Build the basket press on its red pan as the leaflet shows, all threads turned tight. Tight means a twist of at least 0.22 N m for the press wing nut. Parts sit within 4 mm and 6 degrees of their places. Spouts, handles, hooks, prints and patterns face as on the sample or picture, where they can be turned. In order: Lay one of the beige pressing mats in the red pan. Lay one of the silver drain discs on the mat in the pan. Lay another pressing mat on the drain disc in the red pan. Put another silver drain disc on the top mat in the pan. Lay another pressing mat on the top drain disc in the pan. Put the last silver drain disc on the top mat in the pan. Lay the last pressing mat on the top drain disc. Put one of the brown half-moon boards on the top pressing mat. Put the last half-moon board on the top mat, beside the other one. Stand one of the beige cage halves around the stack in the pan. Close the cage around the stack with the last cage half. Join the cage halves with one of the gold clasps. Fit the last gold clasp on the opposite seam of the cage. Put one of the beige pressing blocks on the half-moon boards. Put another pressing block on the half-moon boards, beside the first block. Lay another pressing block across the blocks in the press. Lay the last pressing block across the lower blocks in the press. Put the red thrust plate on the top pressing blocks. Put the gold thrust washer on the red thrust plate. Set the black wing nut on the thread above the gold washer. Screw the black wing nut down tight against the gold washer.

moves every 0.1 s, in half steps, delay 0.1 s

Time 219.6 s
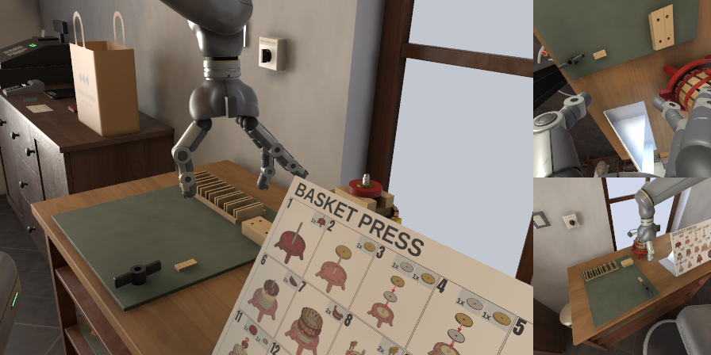C522 R487577436505599490595498532106t500435676i530623658m500563678r470624658e426470374

R407542487496468499500i500502498
R409546488496470499500
R410552486496470499500
R414558487496472499500
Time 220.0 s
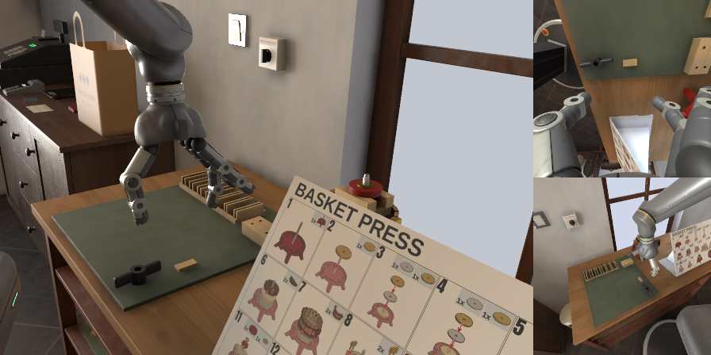C522 R466587433509599488584499554105t500435676i530623659m500563678r470624658e417467370

R425562489496476499500
R440564492497480501500
R465554495499488502500
R483540496500496500500
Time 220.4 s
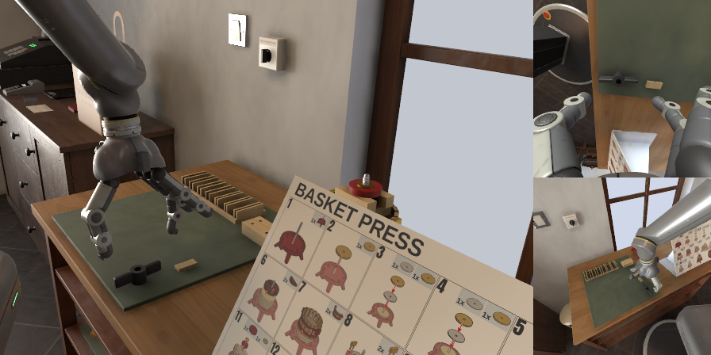C522 R450601431512598487573500568105t500435676i530623659m500563678r470624658e415467371

R494520498500498500500
hold
hold
hold
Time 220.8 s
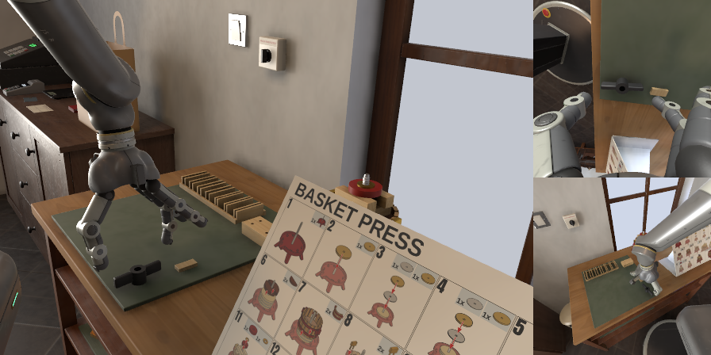C522 R449605431512598487572500569105t500435676i530623659m500563678r470624658e416468373

hold
R500500500
R499500502
hold
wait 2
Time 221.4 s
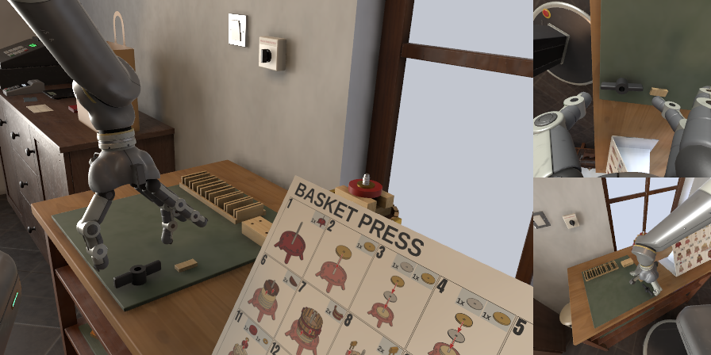C522 R449605431512598487572500569105t500435676i530623659m500563678r470624658e416468374

R500512500
R500528500
R503540499
R503542499
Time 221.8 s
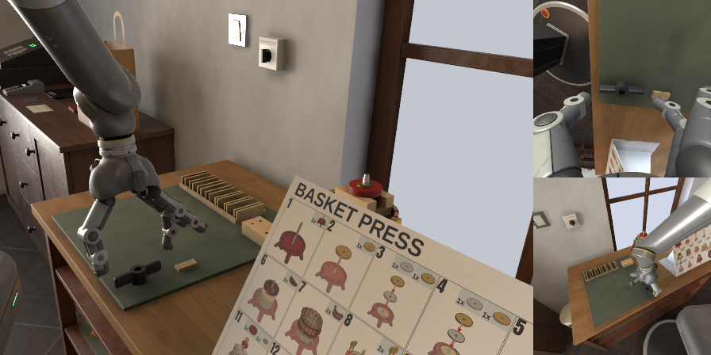C522 R449609431512598487572500569105t500435676i530623659m500563678r470624658e418468376

R499536497
R498526499
R500512500
hold
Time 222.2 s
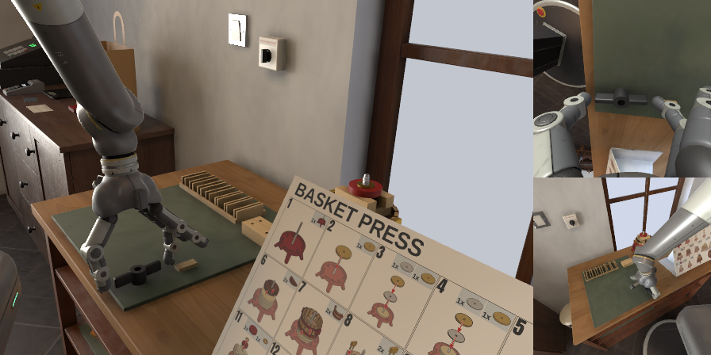C522 R449616431512598487572500569105t500435676i530623659m500563678r470624658e422471381

hold
Rt500504500i500502498m500496500
Rt500512500m500489500
Rm500489500
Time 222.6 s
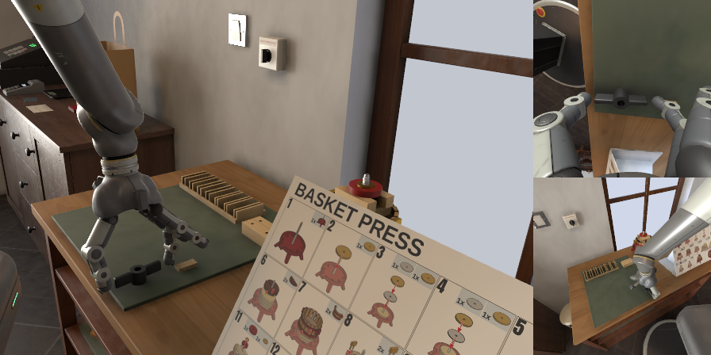C522 R450616431512598487572500569103t500436676i530622659m500562678r470624658e422471381

Rm500490500
Rt500494500m500500499
Rt500498500i500502498m500492499r500500499
Rt500505500i500498502m500484499r500496503
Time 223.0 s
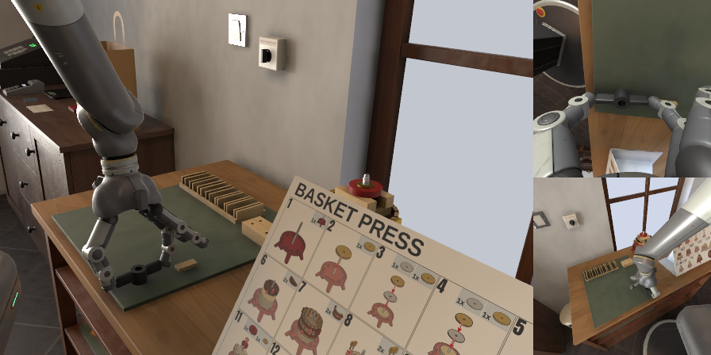C522 R450616431512598487572500569091t500441676i530622660m500555678r470624658e422471381

Rt500512500i500494505m500478498r500492506
Ri500492507r500492506
Rt500517499i500491506m500478497r500495504
Rt500518499i500493505m500478497r500498502
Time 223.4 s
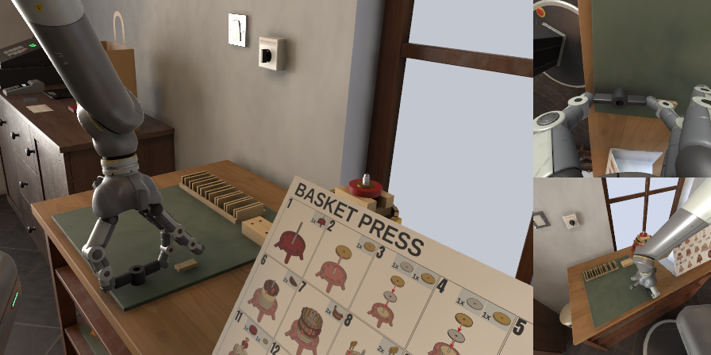C522 R450616431512598487572500569087t500440676i530615665m500550678r470610669e422471381

Rt500517499i500493504
Ri500492505m500477497r500499500
R500496500
R503482499500498500500i500493504r500497502
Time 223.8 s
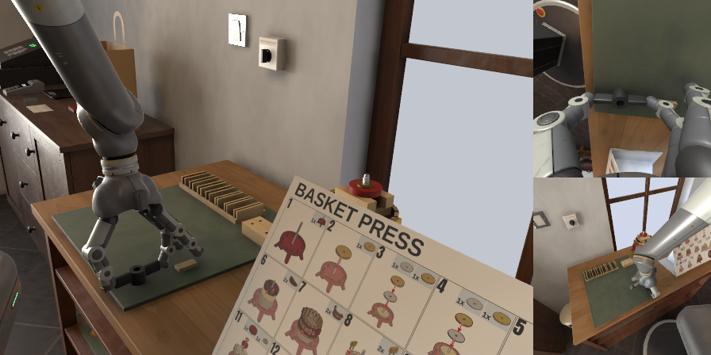C522 R450616431512598487572500569086t500441676i530606671m500550678r470608670e422471381

R512464501500496500500r500494504
R537448503500486500500
R562440509500476500500i500497501r500497501
R577440512500470500500
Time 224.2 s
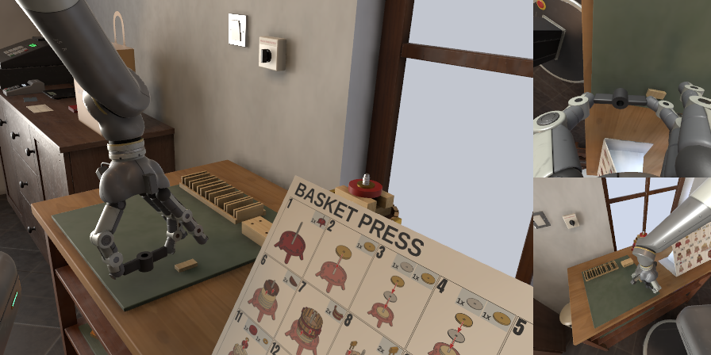C522 R455607432513598488566500575086t500441676i530600674m500550678r470603673e420469377

R581444512500468500500i500497501r500500499
R584446512500468500500i500496501r500496502
R584448512500466500500r500494503
R587450511498464499500
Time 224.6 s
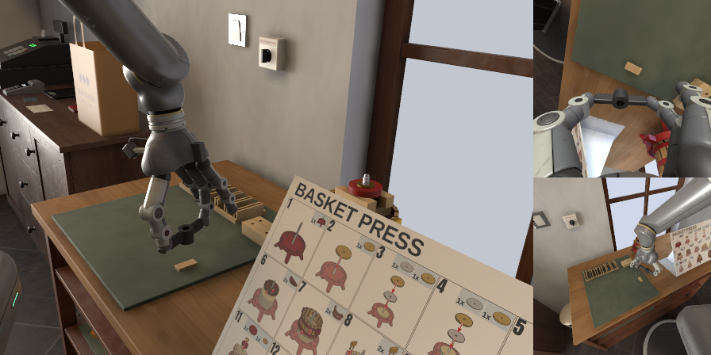C522 R474595435515599492546500589086t500441676i530596676m500550678r470601674e421468372

R587452511499464497500
R587454511501466498500r500497501
R587452511500466500500
R589454512499464497500
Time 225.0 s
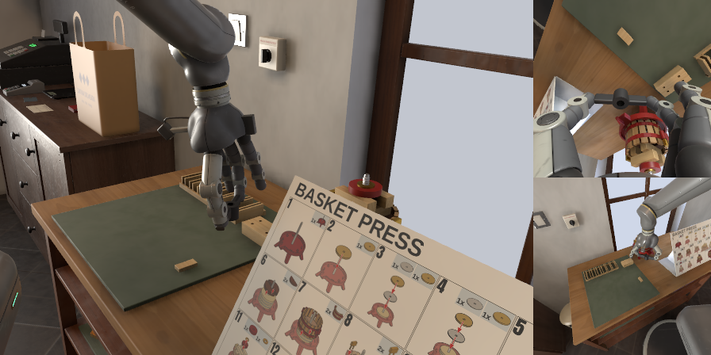C522 R493584437517599497520500598086t500442676i530594676m500551678r470596676e426469372

R591456512499464497500
R590456511500464500500
R589456512500464500500
R590458514501464498500
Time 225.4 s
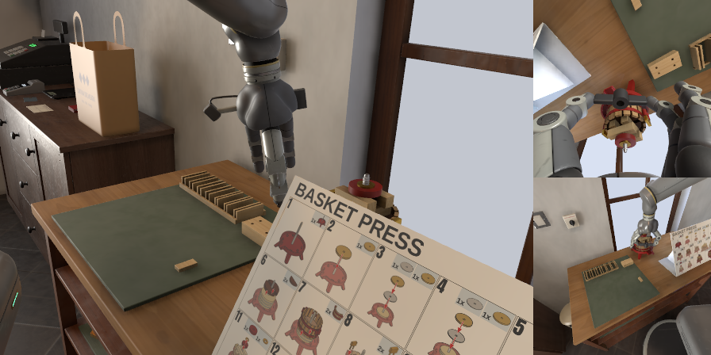C522 R513574440517599501492500600086t500441676i530594676m500551678r470595676e435472373

R590460514501464498500
R592462510501464498500
R594466511501464498500
R589470512501466498500
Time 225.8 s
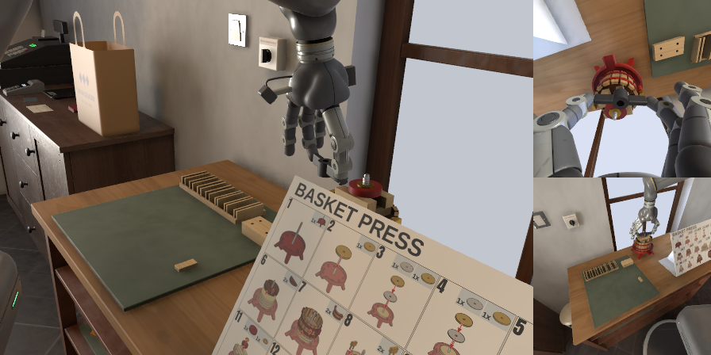C522 R534565443516599506464500593086t500441676i530594676m500551678r470595676e447479375

R580478511501468498500
R559492509499476497500
R535504505499486497500
R515504503
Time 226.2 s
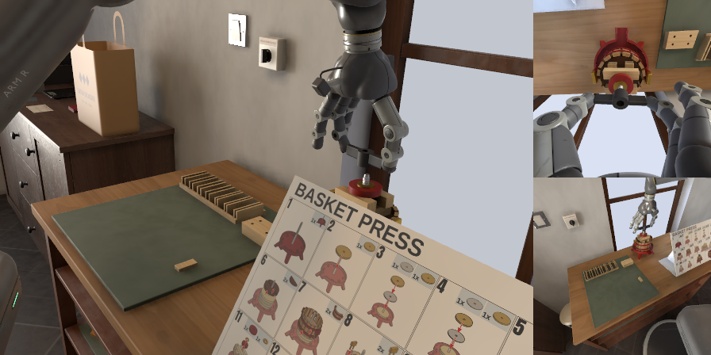C522 R549563445514599509445500584086t500441676i530594676m500551678r470595676e461488378

R503500499501498498500
hold
hold
R499512502
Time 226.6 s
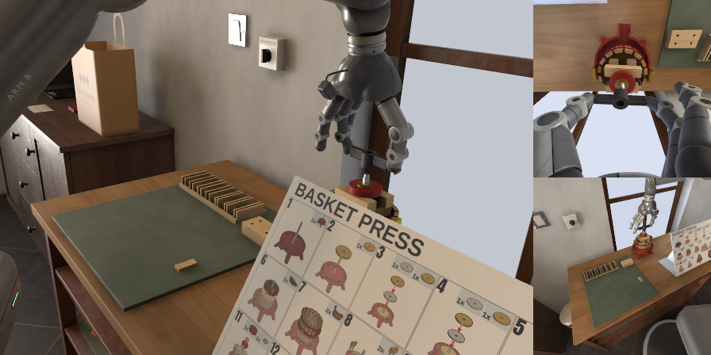C522 R551563446515598510444500583086t500441676i530594676m500551678r470595676e462490379

R499524502
R499524502
R500514500
R500506500
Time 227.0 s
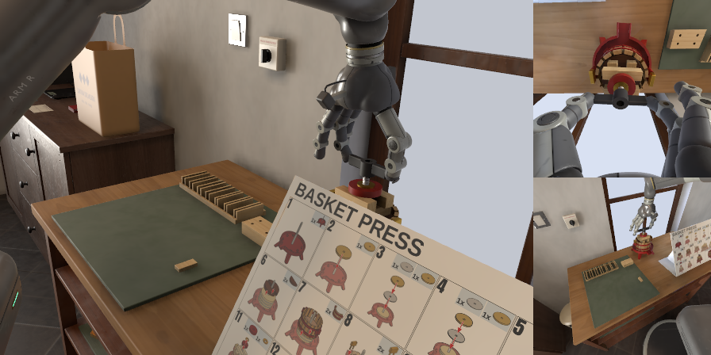C522 R550567446515598510444500583086t500441676i530594676m500551678r470595676e462490379

hold
R500502500500502500500
hold
R500502500500500500500
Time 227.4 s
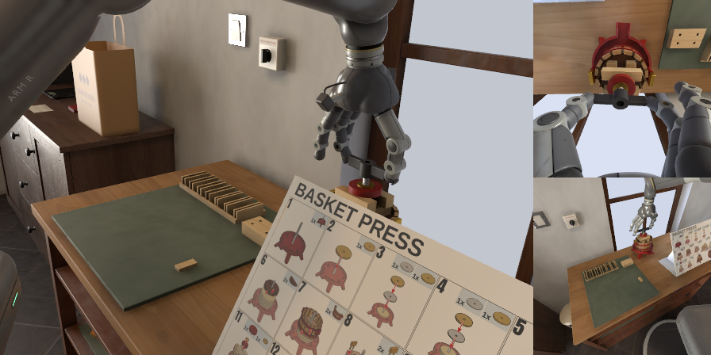C522 R550568446515598510445500583086t500441676i530594676m500551678r470595676e463490379

Rt500512500m500482498
Rt500504500m500494500
R500500500t500499500m500501500
Rt500498500m500502500
R499496502t500497500m500503500
R494478505499498502500t500496501m500504500
R485462514t500488501i500514493m500513500r500514492
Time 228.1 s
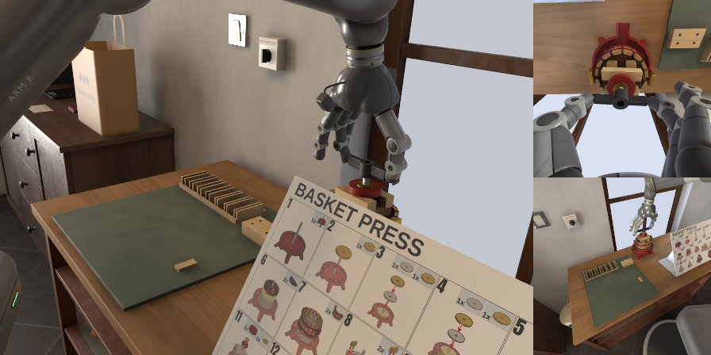C522 R550568446515598510444500583091t500439676i530594676m500553678r470595676e463490379

R462470527498498503500t500485500i500520489r500517491
R438484537497496505500t500487499r500517490
R429496543497496505500t500495499i500518488r500515490
R430500542497496505500t500502499r500513490
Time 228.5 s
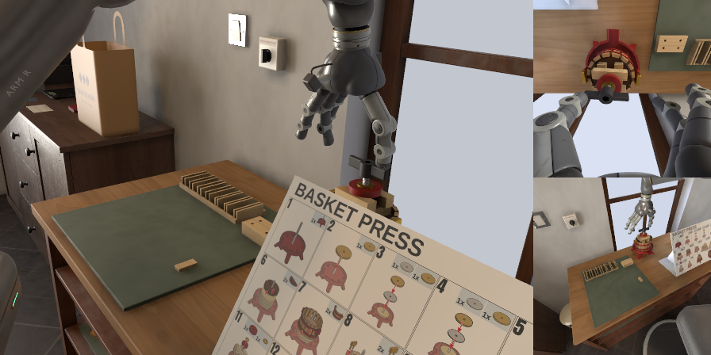C522 R542562452512599509442499582116t500426676i530611667m500565678r470610668e459488381

R451522532497496505500t500506500i500509493r500511492
R477538526497494505500t500507500
R504534532495494507500i500502498r500503497
R521518544495496507500
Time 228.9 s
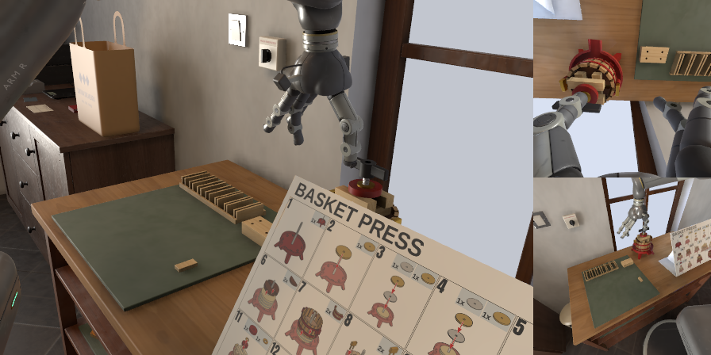C522 R531566459508599507440500580114t500428676i530623659m500566678r470624658e457488384

R539508542497496505500i500503497
R553502529498494503500
R559502502497494501500
R559504478497496501500i500504496
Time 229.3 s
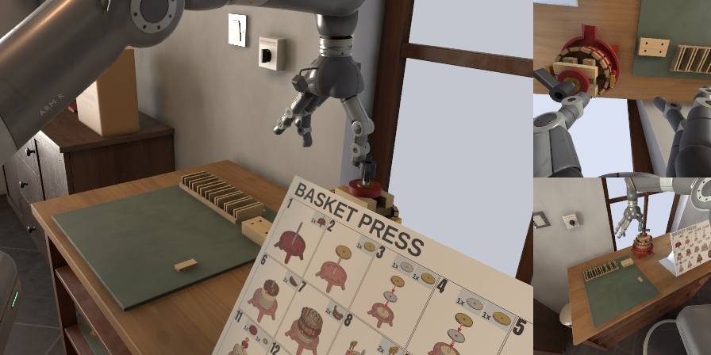C522 R539568468504600504437499577111t500431676i530622659m500566678r470624657e466502396

R545500456499496502500
R528500439499496502500
R499498434497496501500
R473500440496498502500
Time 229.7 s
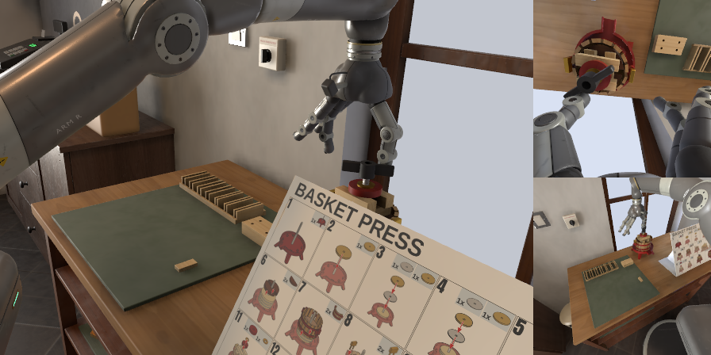C522 R549569459503600502434500575110t500432676i530622659m500566678r470624657e471507395

R452500460
R440500481
R437500507t500499500
R444500532
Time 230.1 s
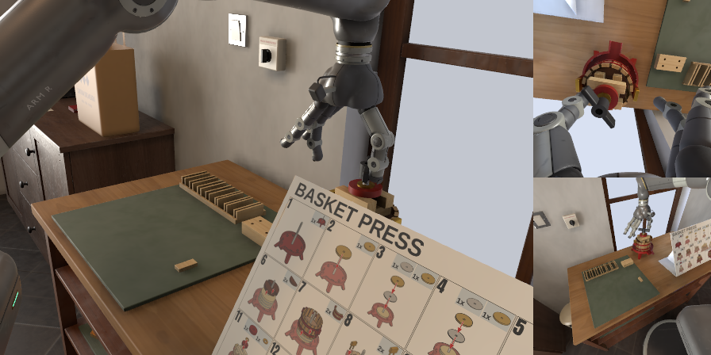C522 R540569450502600501433501575111t500431676i530622659m500566678r470624657e464494385

R464500553
R486500563t500501500
R514502561t500502500
R538502551
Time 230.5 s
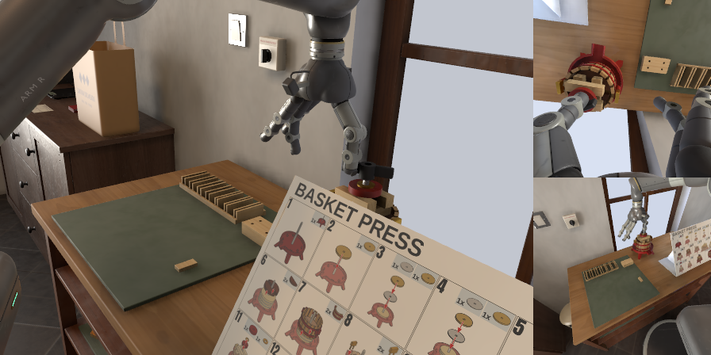C522 R531569460502600501434501575113t500430676i530622659m500566678r470624657e461494389

R554504530t500502500
R563502507
R561502479
R551502455
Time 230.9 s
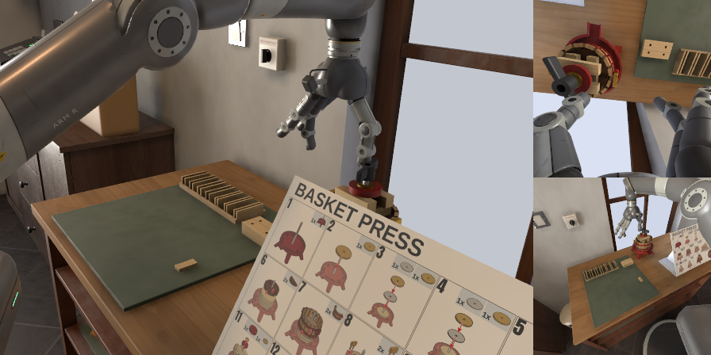C522 R542569467501600500434500575110t500432676i530622659m500566678r470624657e469509400

R528500439500500500500
R501498435501500503500
R474498443t500498500
R454500458499500502500
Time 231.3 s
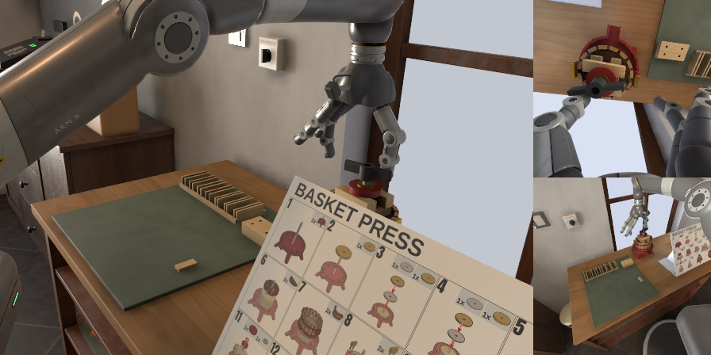C522 R548570455500600501434500575110t500433676i530622659m500566678r470624657e471506393

R439500482
R438500506t500499500
R450500519
R469500524500500500500
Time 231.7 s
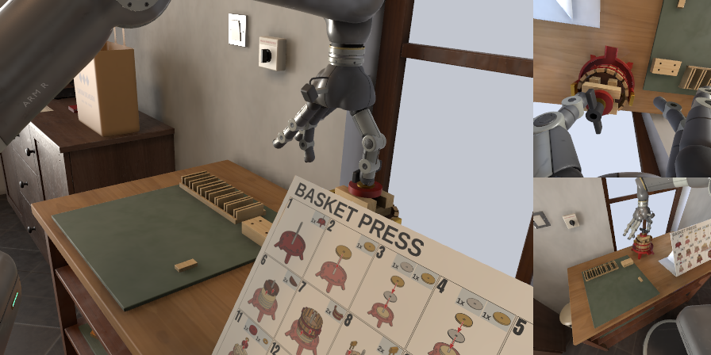C522 R536570451500600500433500575112t500430676i530622659m500566678r470624657e463493385

R486500517
R495500507t500501500
Rt500502500
hold
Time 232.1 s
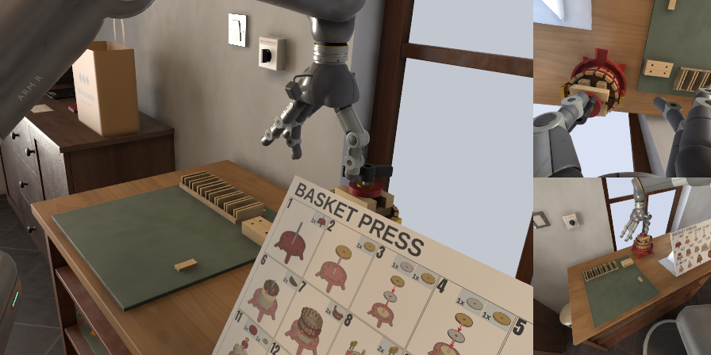C522 R532570454500600500434500575113t500430676i530622659m500566678r470624657e461492386

R499500502i500503497m500496500
R497498515t500501500m500488500
R497498529m500488500
R507500543t500504501i500503498m500498501r500500501
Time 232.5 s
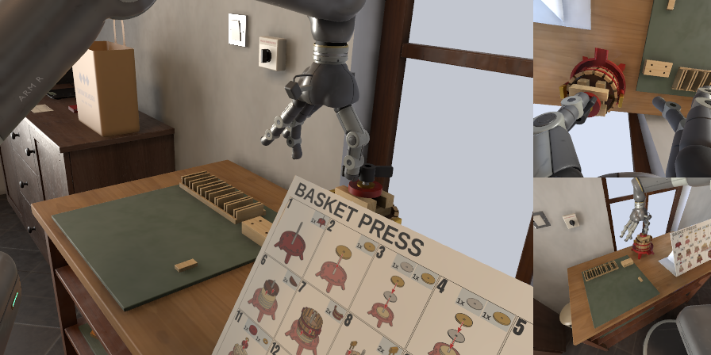C522 R532570455500600500434500575108t500430676i530622660m500562678r470624657e461492387

R524500550t500512501i500500499m500491500r500497503
R545502541t500519500i500496503m500483499r500493506
R561502525t500519500i500492506m500479498r500493506
R566502497502500497500t500517499i500492506m500482498r500492506
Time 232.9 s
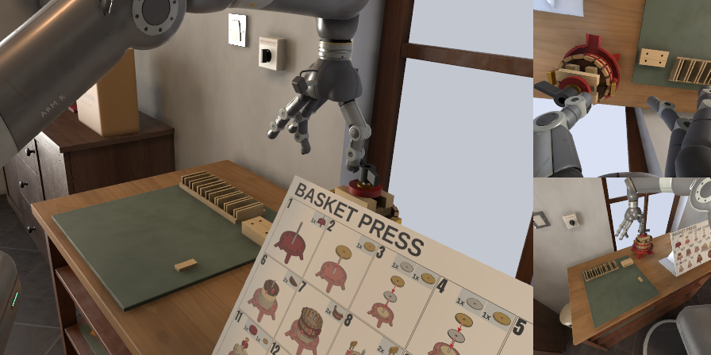C522 R536570465500600500434500575088t500439677i530621660m500550678r470622659e466503396

R563504473505500493500t500500499i500506495m500510501r500505496
R548500448t500495499r500507494
R530500436t500491500
R503500436t500492500
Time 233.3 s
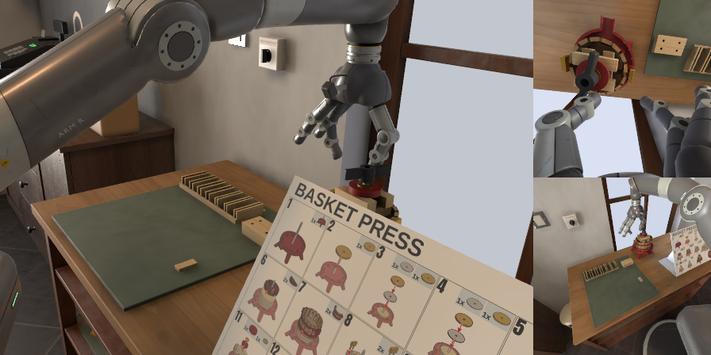C522 R549570460502600502434500575073t500450676i530621660m500546678r470622660e472510396

R475500441t500493500
R451498459
R438498481
R438500508t500499500
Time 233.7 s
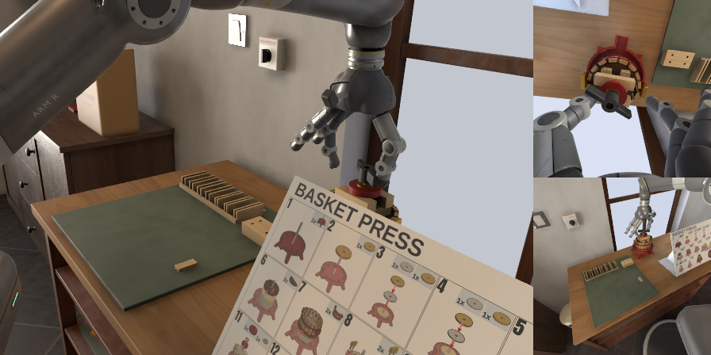C522 R545571448503600502433500575087t500442676i530624657m500552678r470625657e466496384

R446500533t500501500
R464502553t500503501
R486502563
R514502561t500505501
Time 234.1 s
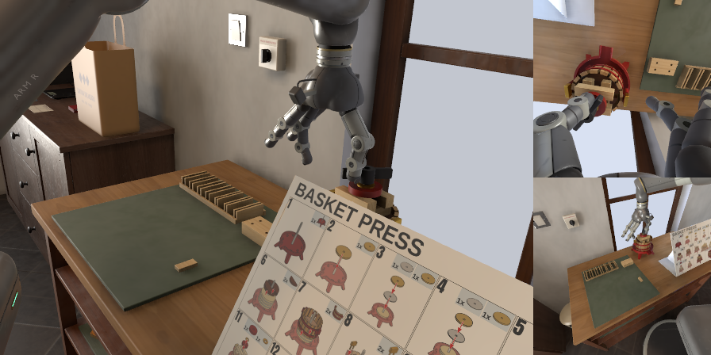C522 R534571454503600502434500575089t500440676i530624657m500552678r470625657e461491385

R540502552t500505500
R554502530t500505500
R565502508
R562502480
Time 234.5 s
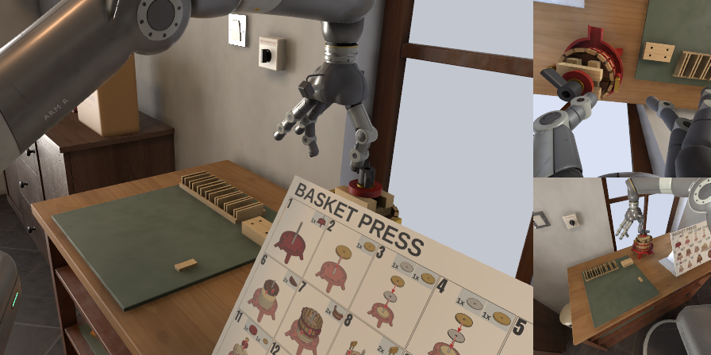C522 R540571465502600502434500575084t500445676i530625657m500552678r470625657e467504396

R554502457
R533500442499500502500
R510500436497500505500t500498499
R493500447
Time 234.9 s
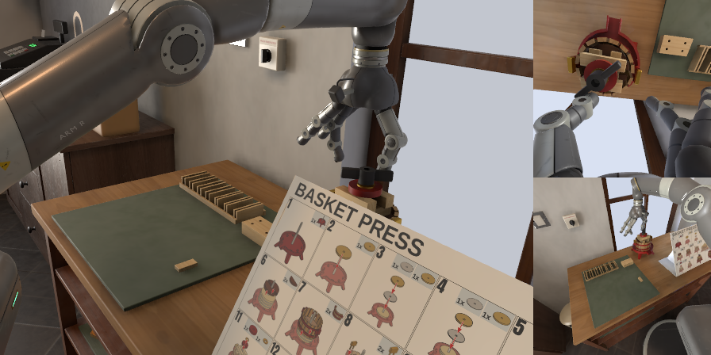C522 R551571457501600501434500575081t500448676i530625657m500552678r470625657e473511395

R485498463t500497499
R485498480
R493500493t500498500
hold
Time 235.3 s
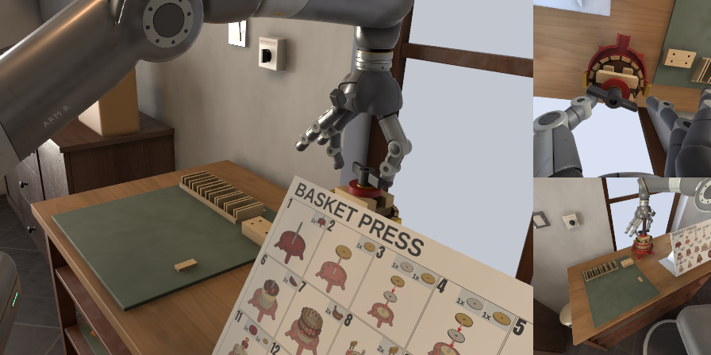C522 R549571449500600501433500575084t500445675i530625657m500552678r470625657e470503388

Rt500499500
Rt500502501m500498500
R504502498500496500500t500511494m500489493
R507504493500494500500t500506499m500497500
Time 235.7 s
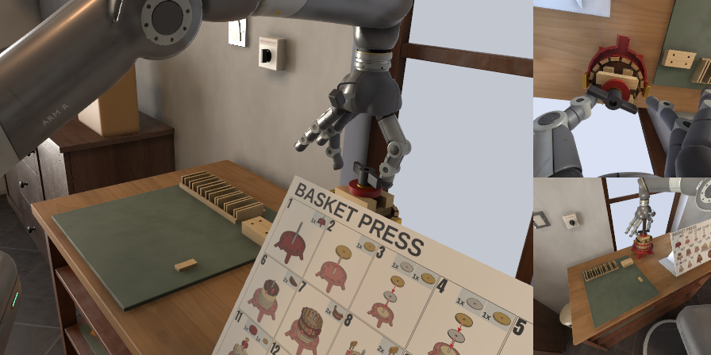C522 R549571448500600500433500574083t500445676i530625657m500552678r470625657e470502388

R508506491500492500500t500514500i500496504m500483499r500496504
R507508490500492500500t500503498i500501500m500498497r500500501
R508508491498492499500t500507497i500499500m500493499
R508506491498494499500t500513497i500498502m500483496r500498502
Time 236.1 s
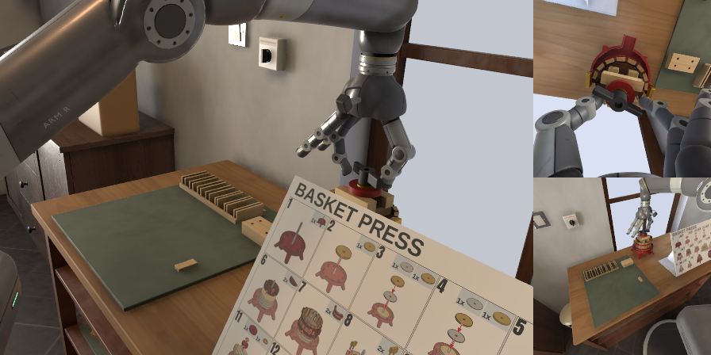C522 R550573447500600500429500570059t500456673i530624658m500539675r470624658e471503387

R503504495500510500500t500499497i500501499m500503497r500501499
R501500498500530500500t500500498m500501499r500501499
R500498500500552500500t500507497i500501499m500490496r500499501e502502501
R500500500500570500500t500518494i500495504m500473491r500494505
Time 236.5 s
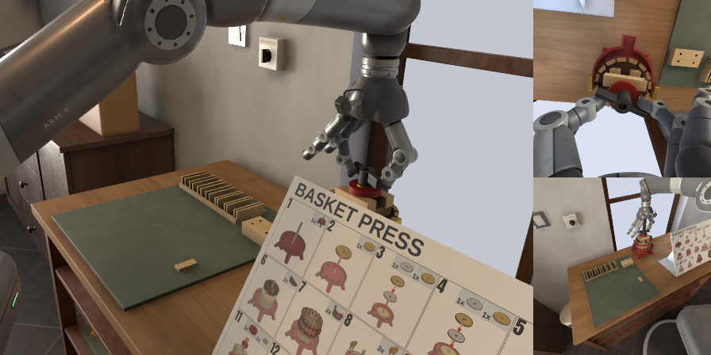C522 R551574446500600500440500580054t500459670i530622660m500537673r470623659e472504387

R501500498500580500500t500517494i500492507m500475491r500491507
R501498498500582500500t500510496i500492506m500486494r500491507
R502498497500580500500t500506495i500494505m500483481r500492506
R501498496500580500500t500509488i500495504m500489485r500492505
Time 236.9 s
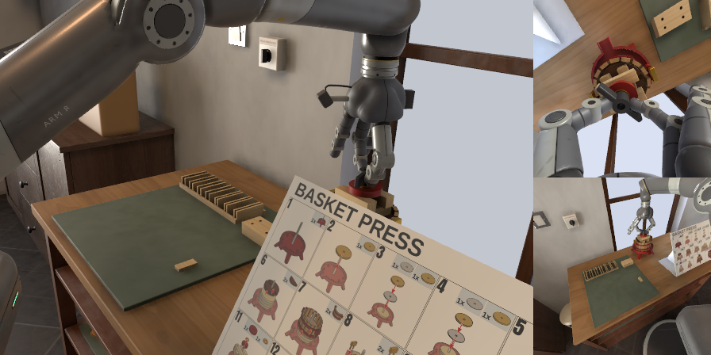C522 R551574446500600499496501600024t500473666i530613667m500521668r470614666e471504389

R499496497501580498500t500506490i500495504m500494489r500492505
R499490497501580498500t500504493i500497502m500498495r500493504
R499488497501580498500t500502497m500499497r500493504
R500494500500580500500t500500499i500502498m500499498r500495502
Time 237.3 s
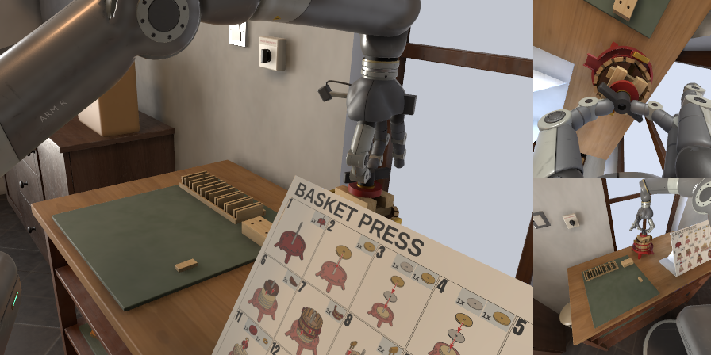C522 R551574446500600500556500583024t500475658i530607671m500523661r470605671e470503390

R500498500500580500500i500505496m500499499r500499500
R500498500500580500500i500508494m500500499r500504497
R500500500500580500500i500511492r500508495
R500500500500580500500t500499500i500512491m500501500r500510494
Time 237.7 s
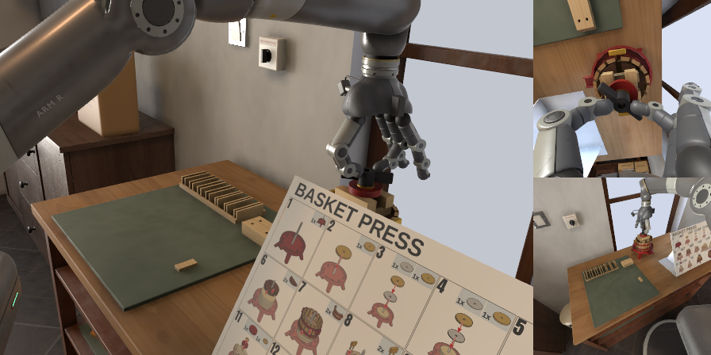C522 R551574446500600500594500534025t500474658i530606671m500523660r470604672e468503393

R500500500500580500500i500511491r500510494
R499500502500580500500i500510492r500509494
R499502502500580500500t500501500i500509493r500507495
R499502502500578500500t500501500i500509493r500505496
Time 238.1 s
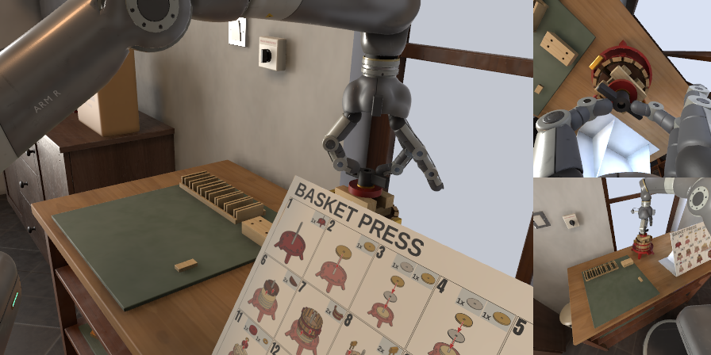C522 R551573445500600500596500473027t500473658i530614666m500524660r470615665e467503395

R499502502500566500500r500504497
R502500501500548500500i500505496r500503498
R502500501500528500500r500502498
Ri500502498r500501499
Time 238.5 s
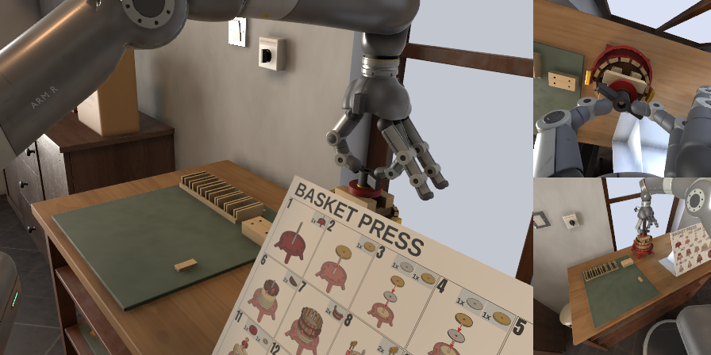C522 R551573445500600500575500434028t500473658i530621660m500524660r470620661e465503397

Rr500501499
hold
R501502503500500500500
R501502503500510500500
R502504504500522500500
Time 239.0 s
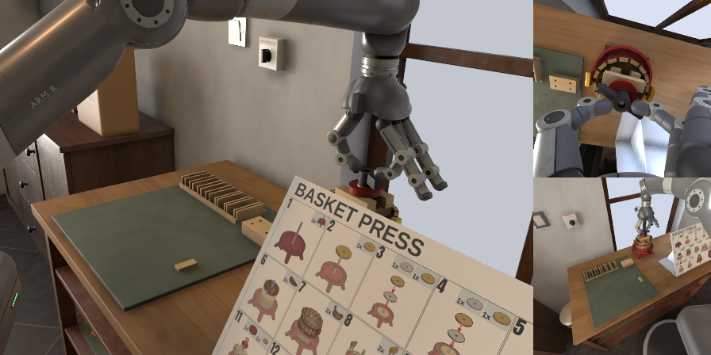C522 R551574445500600500573500432028t500473658i530620661m500524660r470621660e465503397

R502504504500530500500
R503504502500532500500
R503504502500530500500
R503504502500528500500
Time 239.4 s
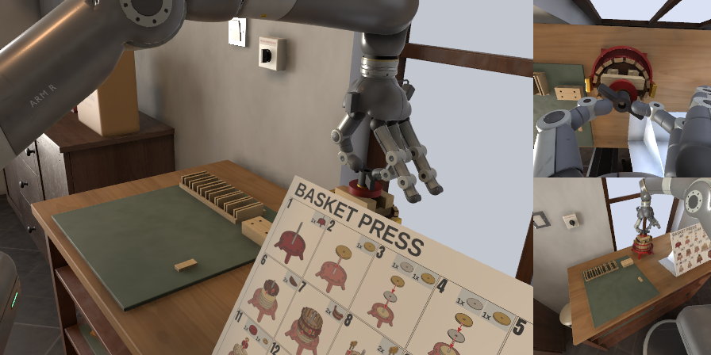C522 R551574446500600500558500418028t500473658i530620661m500525660r470622660e465503398

R503504502500526500500
R503502502500522500500
R503504502500520500500
R500502500500498500500
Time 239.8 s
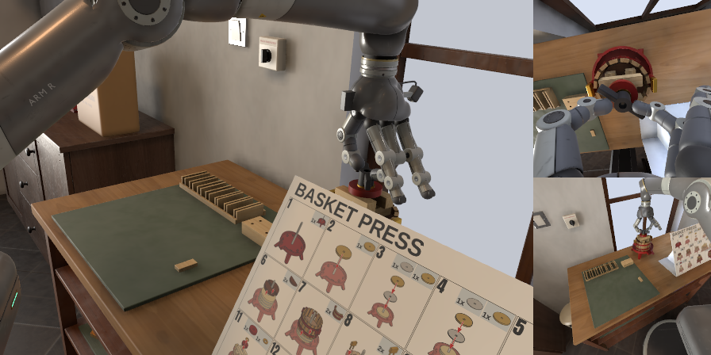C522 R551574446500600500542500409031t500473658i530620661m500527660r470622660e464503399

R501502498
hold
hold
hold
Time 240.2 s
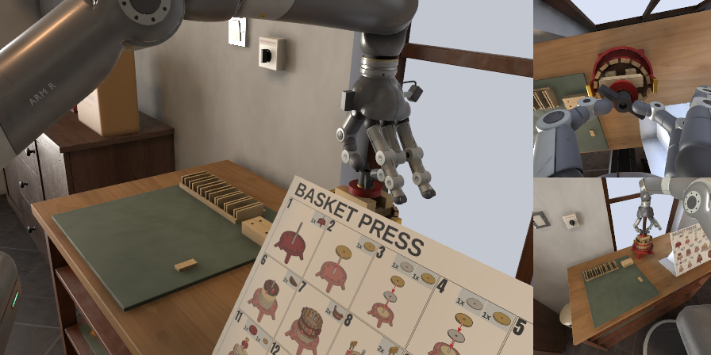C522 R551574446500600500543500410030t500473658i530620661m500526660r470621660e464503399

R501498498500494500500t500501500
R501492498500484500500i500501499m500499500
R500472500500484500500t500499500i500501500m500501500
R497450501500488500500t500497500m500503500
